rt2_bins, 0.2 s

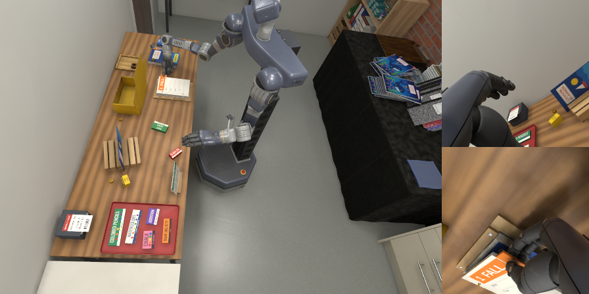R 424 -446 64, 33 91 -25, -13 -22 -97, 0, tips 17 45 120, 24 57 124, 5 58 123, -10 41 66, -21 39 60. L 439 298 330, 56 -14 -82, -79 20 -57, 96, tips 15 12 123, 21 -106 124, 4 -106 125, -13 -107 122, -28 -104 102. Base. Camera 665 876 1322, -29 -45 -85, -93 33 14

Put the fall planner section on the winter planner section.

0 128 129 125 128 128 128 255 128 128 128 128 128 128 128 128 128 128 128 128 128 128 128 128 128 128 128 128 128 0 128 128 128 128 128 128 128 128 128 128 128 128 128 128 128 128 128 128
